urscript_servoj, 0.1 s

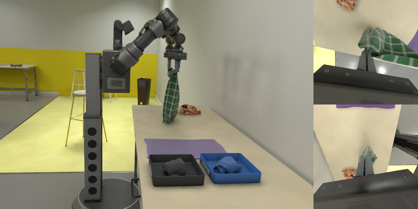R joints 139 15 -110 106 -70 43 80, 454 -109 1238, 0 0 -100, -98 -19 0, 2. L joints 139 18 -110 110 -70 43 1, 443 127 1236, 0 0 -100, 0 -100 0, 2. Torso joints 781. Base. Camera 56 -1819 1385, 15 96 -22, 99 -14 5
servoj([2.4173, 0.2568, -1.9253, 1.8469, -1.2219, 0.7500, 1.3907]) # right
rq_move(251) # right
servoj([2.4280, 0.3115, -1.9219, 1.9158, -1.2238, 0.7421, 0.0205]) # left
rq_move(250) # left
set_torso([0.781])
set_base([0.000, 0.000, 0.0000])

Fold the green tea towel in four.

servoj([2.4972, 0.2488, -1.9724, 1.8074, -1.2112, 0.8312, 1.4119]) # right
rq_move(255) # right
servoj([2.5052, 0.2711, -1.9733, 1.8394, -1.2098, 0.8303, -0.0336]) # left
rq_move(255) # left
set_base([0.000, 0.000, 0.0001])
